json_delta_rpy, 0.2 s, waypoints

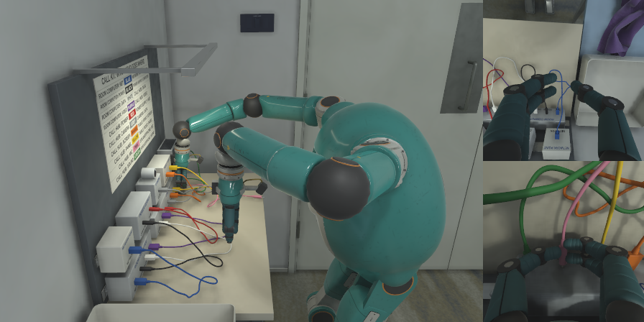R 607 -329 30, 7 1 -100, -8 100 0, 3, tips 0 -11 130, 12 8 131, -12 9 131. L 384 264 197, 4 0 -100, 0 100 0, 21, tips 0 20 145, 12 -18 146, -12 -18 147. Base. Camera 339 1010 682, 2 -93 -38, -100 -2 -1

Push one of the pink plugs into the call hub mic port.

{"right": {"position": {"x": 0.9, "y": -1.0, "z": 0.0}, "rotation": {"roll": -0.2, "pitch": 0.6, "yaw": -0.1}, "grip": 0.00, "thumb": {"thumb_x": 0.0, "thumb_y": 20.9, "thumb_z": -16.8}, "index": {"index_x": 0.0, "index_y": -17.4, "index_z": -11.5}, "middle": {"middle_x": 0.0, "middle_y": -19.0, "middle_z": -12.8}}, "left": {"position": {"x": 0.2, "y": 0.3, "z": 0.6}, "grip": 0.17, "thumb": {"thumb_x": 0.0, "thumb_y": -0.5, "thumb_z": 0.3}, "index": {"index_x": 0.0, "index_y": -0.1, "index_z": 0.0}, "middle": {"middle_x": 0.0, "middle_y": 0.5, "middle_z": -0.1}}, "base": {"forward": 0.2, "left": 0.0, "turn_left": 0.0}}
